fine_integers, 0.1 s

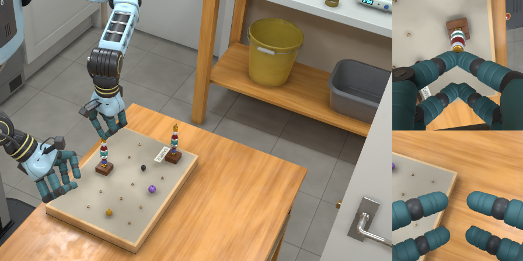R 526 -240 1102, 67 24 -70, 34 -94 0, 14, tips 19 -15 109, 19 15 109, -19 15 109, -19 -15 109. L 458 9 1049, 0 0 -100, -98 22 0, 0, tips 19 5 129, 19 -6 130, -19 -4 130, -19 6 130. Base. Camera 1072 -954 2086, -27 70 -67, 90 42 8
52602,-24034,110225,-27433,-4787,-11418,1396,1859,-1500,10921,1857,1516,10940,-1857,1494,10874,-1857,-1499,10899,45846,864,104852,-19569,24517,29,0,1862,537,12920,1857,-625,13047,-1857,-382,12962,-1857,553,12984,0,0,0

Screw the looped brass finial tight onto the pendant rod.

52591,-24031,110245,-27430,-4787,-11421,1396,1858,-1505,10916,1857,1525,10931,-1857,1502,10865,-1857,-1435,10877,46737,291,104890,-11365,29244,28,0,1856,-1847,11427,1857,3166,9949,-1857,3149,9980,-1857,-2951,10182,4,8,3
